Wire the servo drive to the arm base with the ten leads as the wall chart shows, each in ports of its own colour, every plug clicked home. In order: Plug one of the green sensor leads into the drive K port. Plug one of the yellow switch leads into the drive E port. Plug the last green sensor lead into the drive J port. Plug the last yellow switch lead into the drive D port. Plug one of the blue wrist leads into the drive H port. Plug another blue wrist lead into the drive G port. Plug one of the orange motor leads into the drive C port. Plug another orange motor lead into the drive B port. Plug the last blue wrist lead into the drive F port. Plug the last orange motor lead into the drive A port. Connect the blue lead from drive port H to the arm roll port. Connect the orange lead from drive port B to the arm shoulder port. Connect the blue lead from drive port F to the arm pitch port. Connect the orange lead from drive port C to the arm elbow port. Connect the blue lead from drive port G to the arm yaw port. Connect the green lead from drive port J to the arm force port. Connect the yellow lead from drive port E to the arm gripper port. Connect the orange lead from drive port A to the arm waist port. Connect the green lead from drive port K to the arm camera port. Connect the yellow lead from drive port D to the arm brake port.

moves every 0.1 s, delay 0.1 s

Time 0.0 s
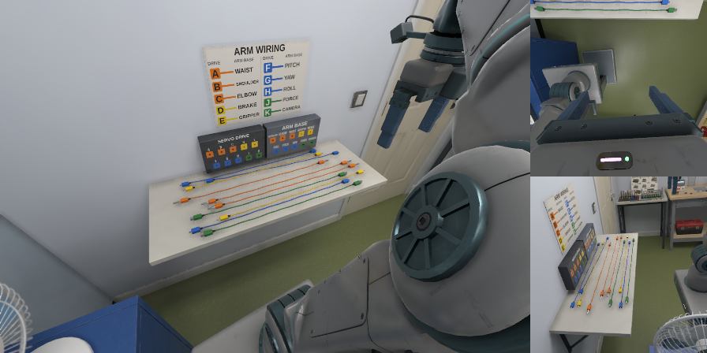C542 R569554340500600501588500547110e534527265 E472541

hold
R500501500
R500506500e500506500
R500512500e500512500
R500517500e500518500
R500521500e500520499
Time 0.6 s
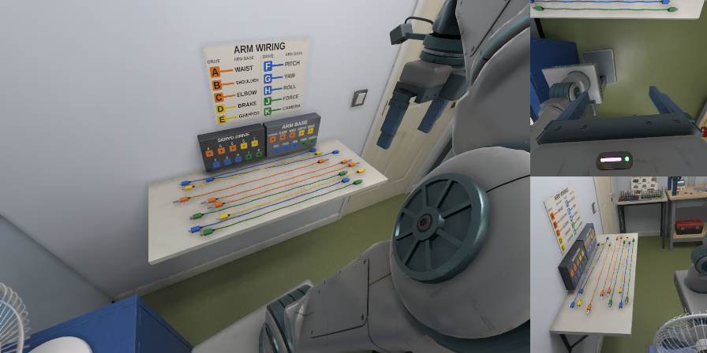C542 R569554340500600501588500547110e534527264 E472541

R500527500e501522498
R500525500e501522499
R500523500e500522499
R500521500e500521500
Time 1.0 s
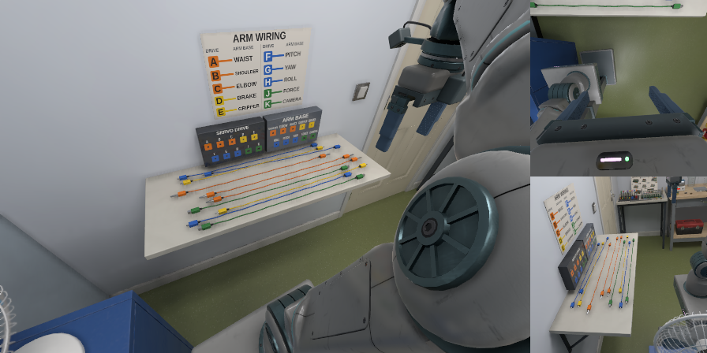C542 R569556340500600501588500547110e535527264 E472541

R500521500e500521500
R500521500e500521500
R500520500e500521500
R500521500e500521500
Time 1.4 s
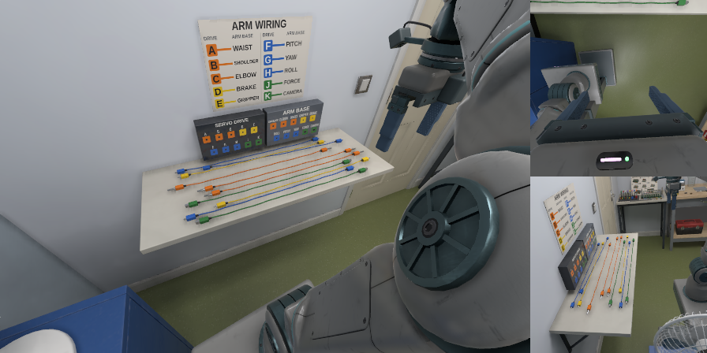C542 R569556340500600501588500547110e535528264 E472541

R500520500e500521501
R500520500e500521500
R500520500e500521500
R500521500e500521500
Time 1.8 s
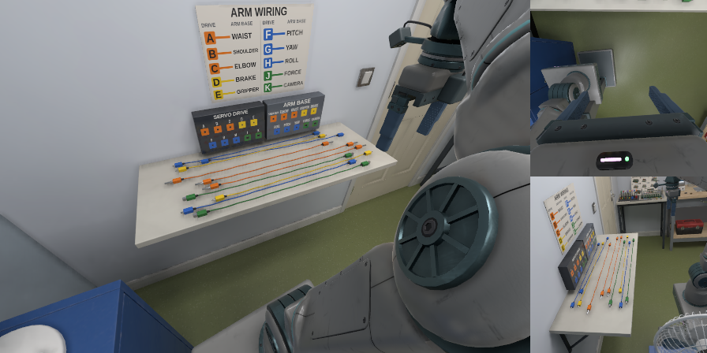C542 R569556340500600501588500547110e535528264 E472541

R500522500e500521500
R500521500e500521500
R500521500e500521500
R500520500e500521500
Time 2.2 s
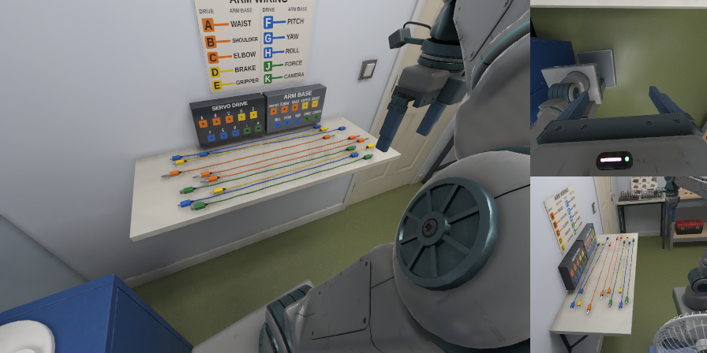C542 R569556340500600501588500547110e535528264 E472541

R500519500e499521501
R500515500e499521503
R500509500e499515503
hold
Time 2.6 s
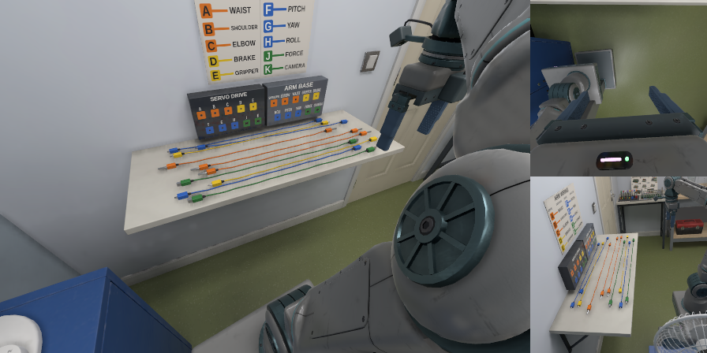C542 R569554340500600501588500547110e534528265 E472541

hold
hold
hold
hold
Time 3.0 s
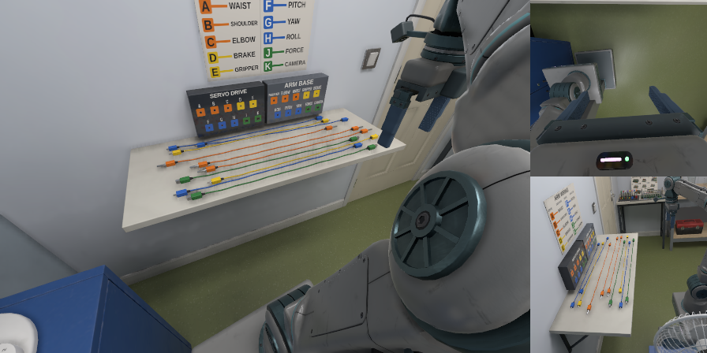C542 R569554340500600501588500547110e534527265 E472541

B500500499
B500500493
B500500483
B500500471
B500500461
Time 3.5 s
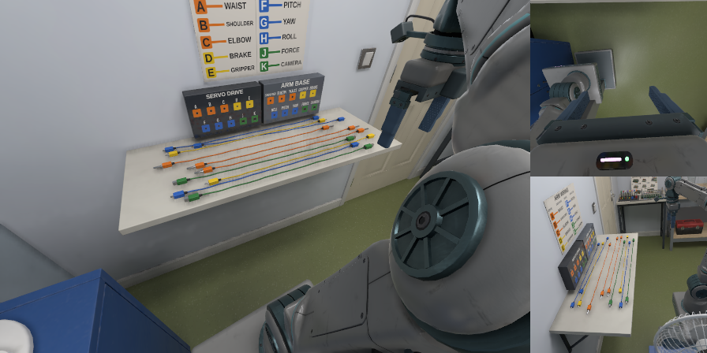C542 R569554340500600501588500547110e534527265 E472541

B500500452
B501500443
B501500435
R501500500 B500500429
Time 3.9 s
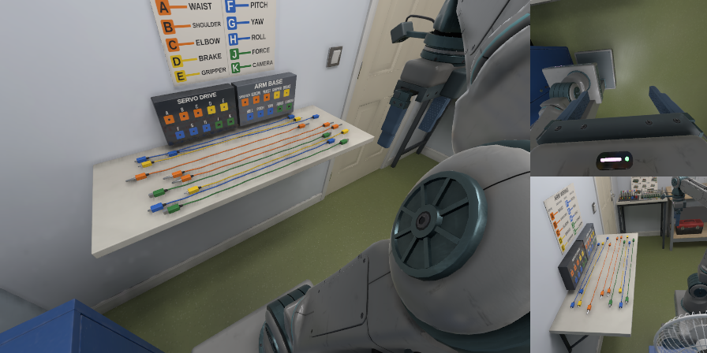C542 R569554340500600501588500547110e534527265 E472541

R501500499 B500500423
B500500419
B501500416
B501500415
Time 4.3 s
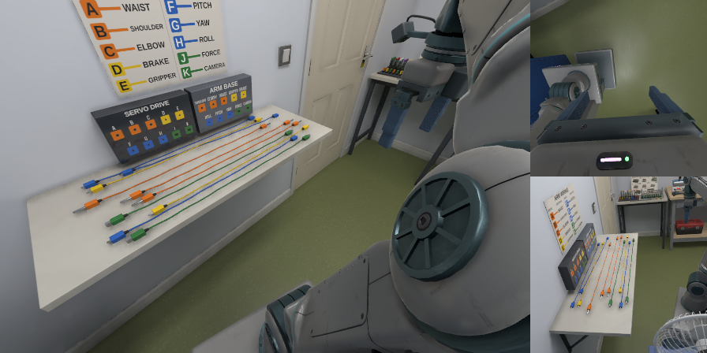C542 R569554340500600501588500547110e535527265 E472541

B501500415
B500500417
B500500420
B500500425
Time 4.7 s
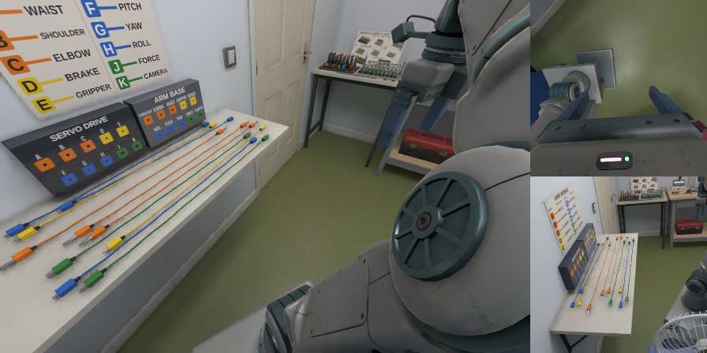C542 R569554340500600501588500547110e534527265 E472541

B500500431
B500500438
B501500446
B501500455
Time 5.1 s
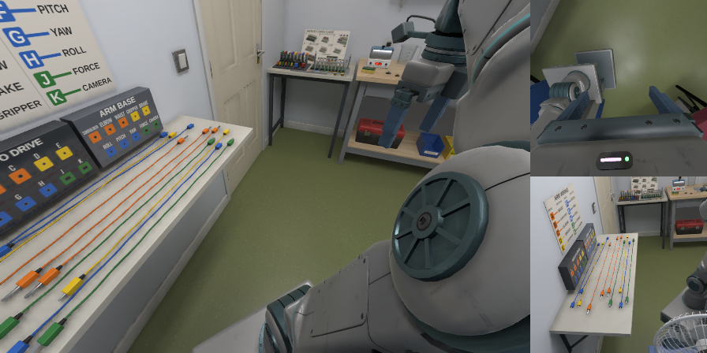C542 R569554340500600501588500547110e535527265 E472541

R499500501 B500500465
B500500476
B500500487
B503500499
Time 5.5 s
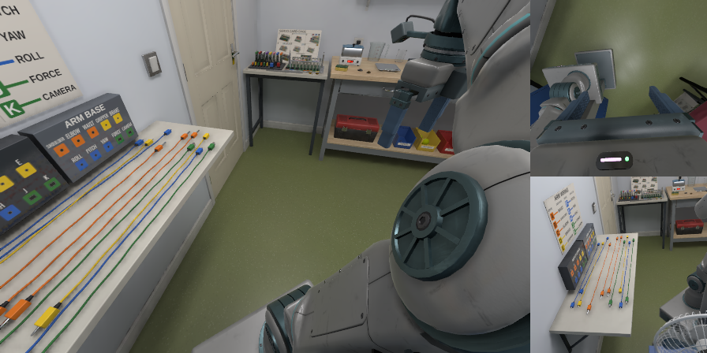C542 R569554340500600501588500547110e534527265 E472541

B512500513
B527501530
R498501503 B541502547
B552503558
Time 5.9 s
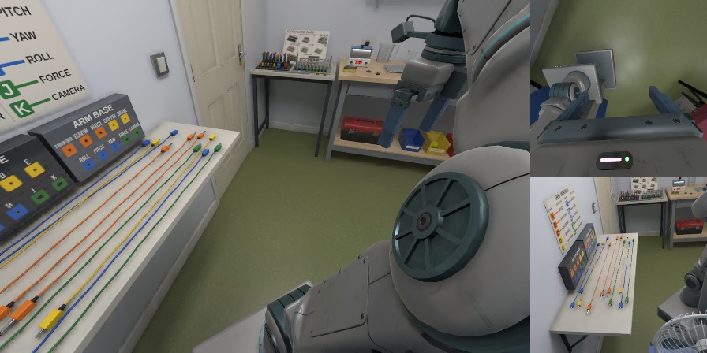C542 R569554340500600501588500547110e535527263 E472541

B559503565
B563504567
B562504567
R499500500 B556503560
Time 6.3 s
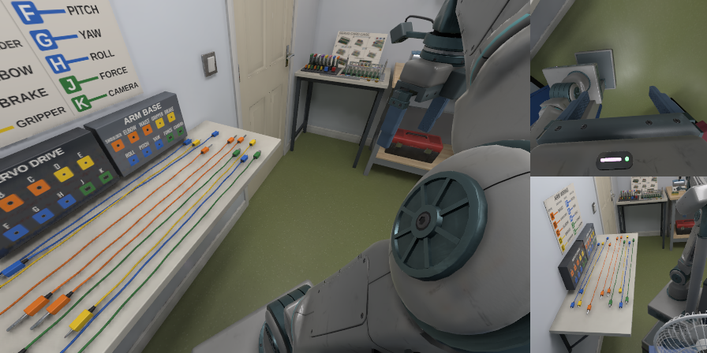C542 R569554340500600501588500547110e534527264 E472541

B546502549
B533501535
R501499498 B519501520
hold
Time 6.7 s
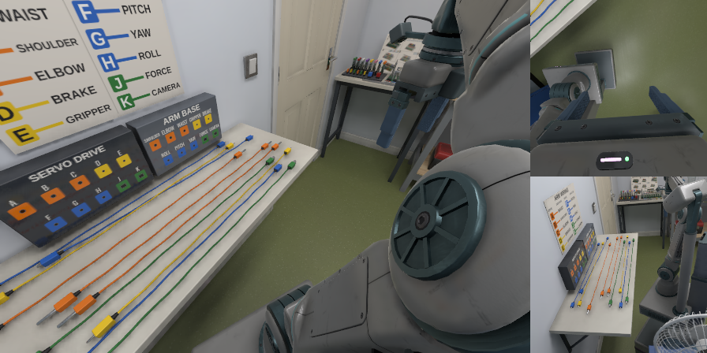C542 R569554340500600501588500547110e535527263 E472541

hold
R501500499
hold
hold
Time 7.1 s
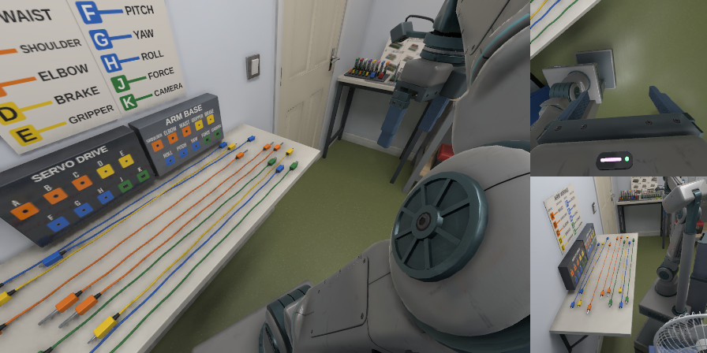C542 R569554340500600501588500547110e534527265 E472541

hold
E509499
E532495
E565489
E595484
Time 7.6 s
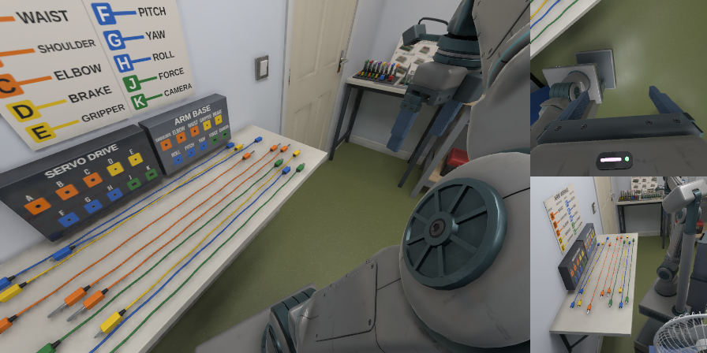C541 R576554335500600501591500541110e536527262 E475541

E610482
E604483
E578487
hold
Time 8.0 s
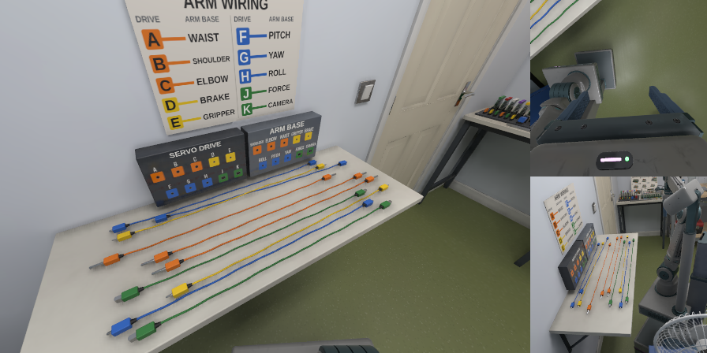C537 R615555291500600501600500496110e547529243 E502536

hold
hold
hold
hold
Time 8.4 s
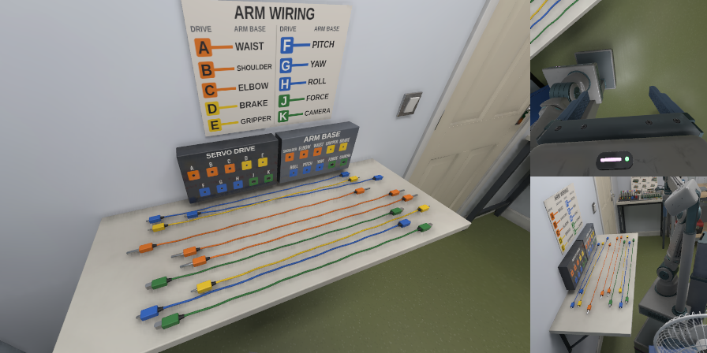C536 R618556283501600501599500489110e547529240 E506536

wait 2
R500500501
R498502508501498500500
R495504520502493499500
R489508535503488499500
R481511550504484499500
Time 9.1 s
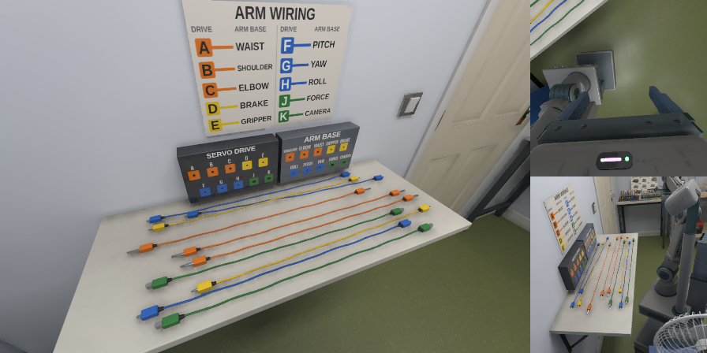C536 R618556286501600502600499493110e548529240 E506536

R470514562506480499500e506500501
R457517571507476499500e508500500
R441519575508472500500e508500501
R424522575509470502500e508500503
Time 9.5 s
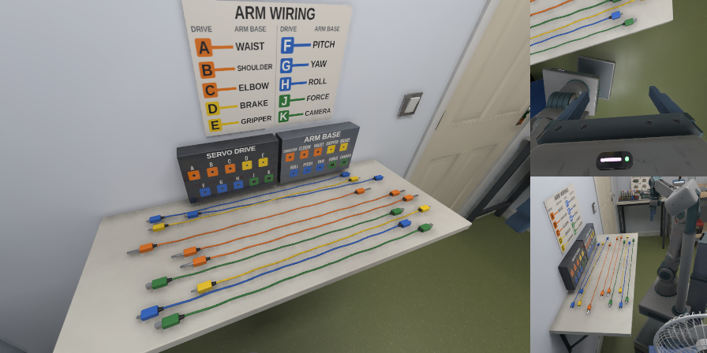C536 R603563315500599511597497526110e550529242 E506536

R406524570510468503500e508501502
R391524559511466504500e508500503
R380524546511465504500e508500504
R374522531511464504500e508500507
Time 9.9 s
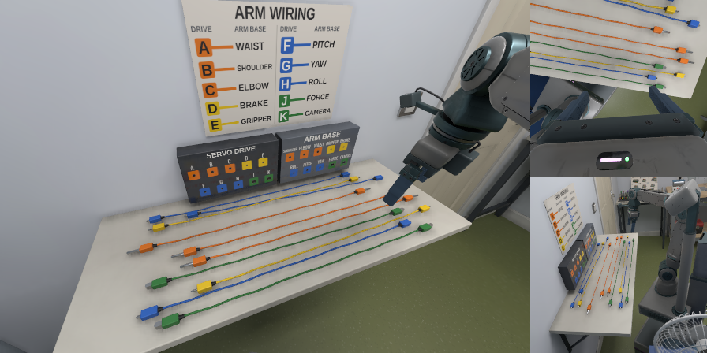C536 R563573342489597522575494566110e553529244 E506536

R372519517512463504500e506499509
R373517502513463505500e504499510
R378516486513464506500e503499509
R386514471512465506500e503499509
